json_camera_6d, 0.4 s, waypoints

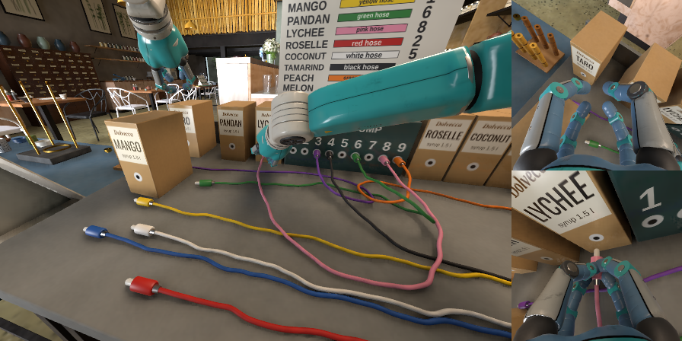R 33 -55 509, -12 13 98, 21 97 -10, 5, tips 0 -2 120, 6 0 123, 0 17 122, -16 0 122. L -183 -208 426, -12 25 96, 43 -86 27, 25, tips 0 19 123, 19 0 123, 0 -19 123, -20 0 124. Base. Head 4 27. Camera 248, 0 -89 -46
{"right": {"position": [0.033, -0.055, 0.509], "rotation": [0.970, -0.198, 0.145, 0.213, 0.972, -0.098], "gripper": 0.005, "thumb": [0.000, -0.002, 0.120], "index": [0.006, 0.000, 0.123], "middle": [0.000, 0.017, 0.122], "ring": [-0.016, 0.000, 0.122]}, "left": {"position": [-0.183, -0.208, 0.426], "rotation": [-0.894, -0.447, 0.006, 0.432, -0.860, 0.273], "gripper": 0.025, "thumb": [0.000, 0.019, 0.123], "index": [0.019, 0.000, 0.123], "middle": [0.000, -0.019, 0.123], "ring": [-0.020, 0.000, 0.124]}, "base": [0.000, 0.000, 0.000], "head": [0.075, 0.478]}

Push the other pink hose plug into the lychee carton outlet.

{"right": {"position": [0.037, -0.063, 0.526], "rotation": [0.970, -0.199, 0.143, 0.213, 0.973, -0.091], "gripper": 0.000, "thumb": [0.000, 0.015, 0.107], "index": [-0.024, 0.000, 0.097], "middle": [0.001, -0.014, 0.101], "ring": [0.012, 0.001, 0.103]}, "left": {"position": [-0.183, -0.208, 0.426], "rotation": [-0.894, -0.447, 0.006, 0.432, -0.860, 0.272], "gripper": 0.025, "thumb": [0.000, 0.019, 0.123], "index": [0.019, 0.000, 0.123], "middle": [0.000, -0.020, 0.124], "ring": [-0.019, 0.000, 0.124]}, "base": [0.000, 0.000, 0.000], "head": [0.075, 0.478]}
